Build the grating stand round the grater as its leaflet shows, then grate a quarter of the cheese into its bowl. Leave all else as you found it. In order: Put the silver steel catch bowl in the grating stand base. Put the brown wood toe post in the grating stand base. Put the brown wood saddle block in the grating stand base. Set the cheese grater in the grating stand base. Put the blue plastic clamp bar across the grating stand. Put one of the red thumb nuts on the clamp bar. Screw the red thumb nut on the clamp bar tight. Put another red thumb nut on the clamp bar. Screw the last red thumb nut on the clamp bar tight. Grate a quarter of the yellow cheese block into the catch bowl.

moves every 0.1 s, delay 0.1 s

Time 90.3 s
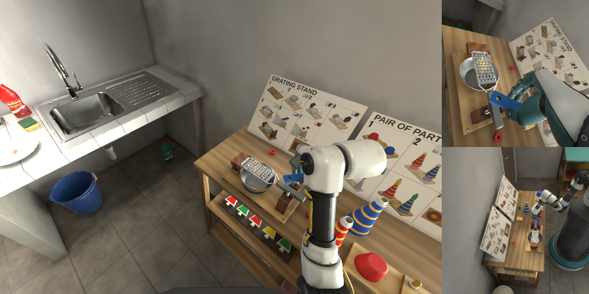C545 R562620340500600503492497600018t514527625i524559626m507561625r490543556l478542551e559634266 E499543

R497501500500479501500
R498502500500479501500
R498502500500479501500
R498502500500479501500
R497502500500479501500
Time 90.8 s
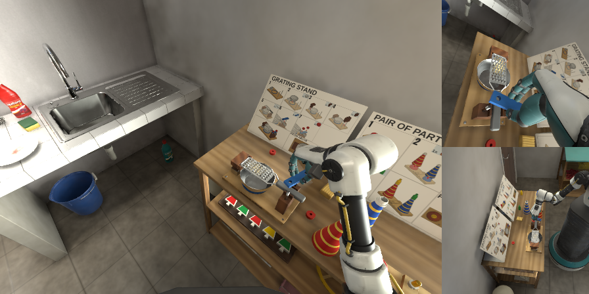C545 R561622341498600502457497590018t514527625i524559626m507561625r490543556l478542551e580629262 E499543

R498502500500479501500
R498503500501480500500
R499510500501486500500
R498517500500492501500
R498515500500496501500
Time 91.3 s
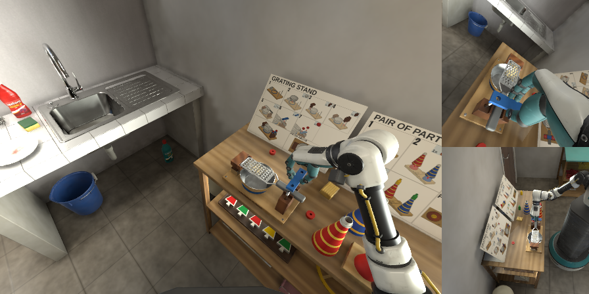C545 R560625341497600502430497571018t514527625i524559626m507561625r490543556l478542551e590623261 E499543

hold
hold
Rt505526492i498487496
hold
R500499500499503500500
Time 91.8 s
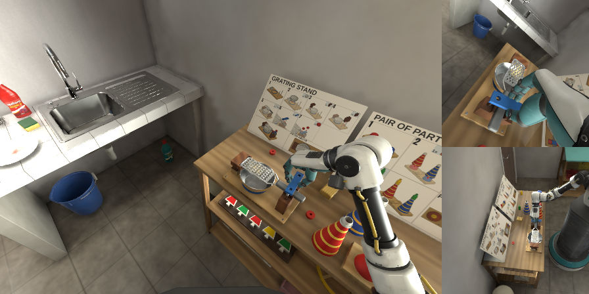C545 R560629341496600502427496569018t514527625i524559626m507561625r490543556l478542551e590624259 E499543

R500501501498507500500
R500503501498508500500
R499504500
R499505499
R499505499
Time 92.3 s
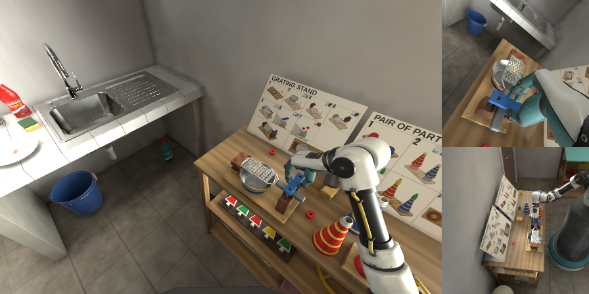C545 R561630341496600500433498574018t515527625i524560627m507561625r490543556l478542551e588626259 E499543

R499505500
R499504500
R499503499
R499501499
Rt503525492i498487495m499491496
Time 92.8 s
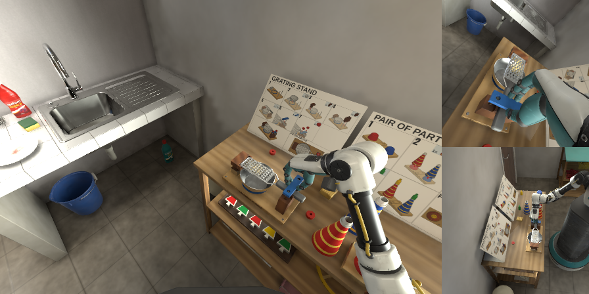C545 R561633341496600500433498574018t515527625i524560627m507561625r490543556l478542551e587627258 E499543

hold
hold
R499503500
R499508499
R498510499
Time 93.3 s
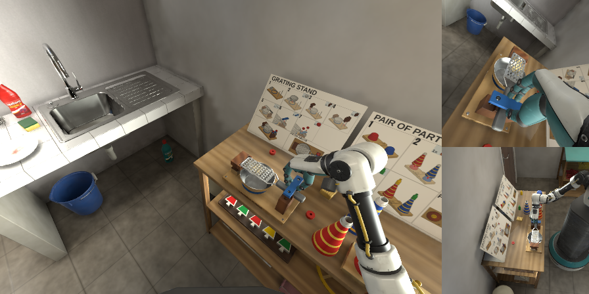C545 R561634341496600500433498574018t514527625i525559626m506561625r490543556l478542551e587627257 E499543

R498508499500500500500
R499504500
hold
hold
R499499499
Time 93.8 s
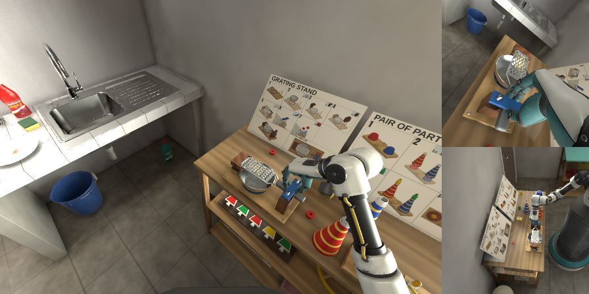C545 R561638341496600500433498574018t514527625i525559626m506562625r490543556l478542551e585628256 E499543

hold
Rt502513497i498494498m499495498
R499498499t500499500i500499500m500499500
Rt500498500i500502500m500502500
Rt500496500i500504500m500504500
Rt500492499i501514499m500511500r500499502l500499501
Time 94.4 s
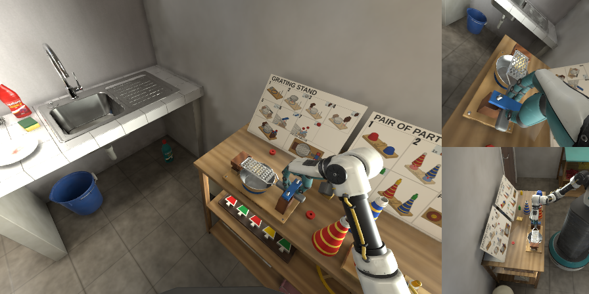C545 R561638341496600500433498574023t514524625i525561627m506563625r490543556l478542551e585628256 E499543

Rt501492499i499513499r501497503l500499504
Rt501498499i499508499m500506500r500499505l500499503
Rt501502500i498502500r500499503l501499505
Ri499499500r500500502l500500503
Rr500500502l500500503
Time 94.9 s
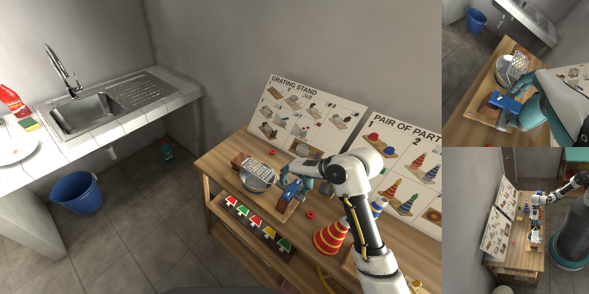C545 R561638341496600500433498574039t515520624i524574626m506573625r490541561l478540556e585628256 E499543

Rr500500502
Rr500500502
R499495500r500500502l501500501
R499489500r500500502
R499482501r500500502
R499476502500501500500l500499501
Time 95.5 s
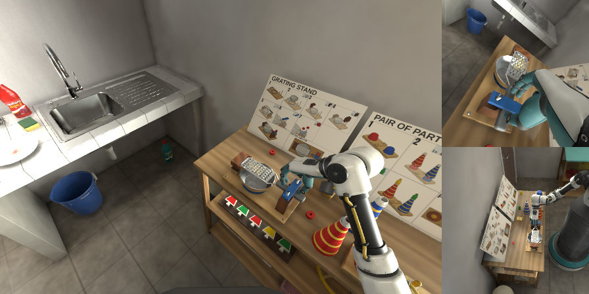C545 R561636341496600500433498574037t515520624i524573625m506573625r490541564l478540559e586628257 E499543

R499474512500505500500r500499501
R500476527500510499500
R500482543499515499500r500500501
R500490553499517499500
R499497558500518499500t500495500i500505500m500505500
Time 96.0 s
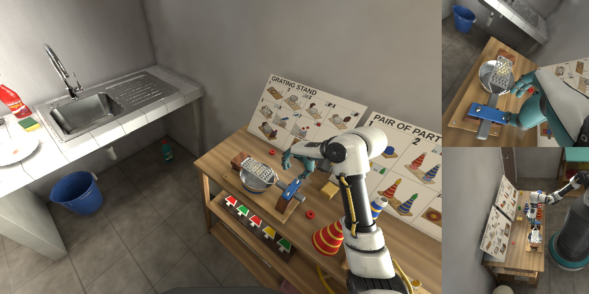C545 R561626351496600500443498582037t515520624i524573625m506573625r490540566l478539560e578626270 E499543

R500499560500519498500
R500499559500519498500m500504500
R501500559501519498500i500502500
R501505558501519498500
R501511558501519498500
